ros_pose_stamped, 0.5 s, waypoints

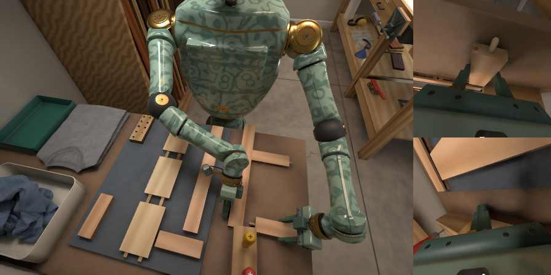R 563 91 821, 62 -1 -79, -79 1 -62, 0. L 574 288 821, 1 -56 -83, 100 1 1, 50. Base. Camera 791 106 1569, -57 -17 -80, -24 97 -3
right_pose: {position: {x: 0.5630, y: 0.0909, z: 0.8205}, orientation: {x: -0.663, y: 0.674, z: -0.235, w: 0.228}}
right_gripper: {position: 0.0000}
left_pose: {position: {x: 0.5737, y: 0.2875, z: 0.8212}, orientation: {x: 0.675, y: 0.678, z: -0.200, w: 0.210}}
left_gripper: {position: 0.0497}
base: {forward: 0.0000, left: 0.0000, turn_left: 0.000}

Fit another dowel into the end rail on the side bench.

right_pose: {position: {x: 0.5623, y: 0.0919, z: 0.8192}, orientation: {x: -0.663, y: 0.673, z: -0.234, w: 0.229}}
left_pose: {position: {x: 0.5743, y: 0.2741, z: 0.8189}, orientation: {x: 0.675, y: 0.678, z: -0.201, w: 0.211}}
left_gripper: {position: 0.0397}
